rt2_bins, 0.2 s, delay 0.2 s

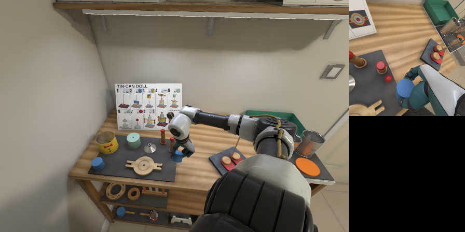R 322 -446 883, 23 35 -91, -38 -82 -42, 45, tips 15 15 124, 24 75 125, 6 76 125, -10 42 56, -22 42 51. Base. Head -51 39. Camera 50 -73 1510, 48 -60 -64, -78 -63 1

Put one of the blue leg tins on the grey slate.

0 102 102 130 103 137 72 173 128 128 128 128 128 128 128 128 128 128 128 128 128 128 128 128 128 128 128 128
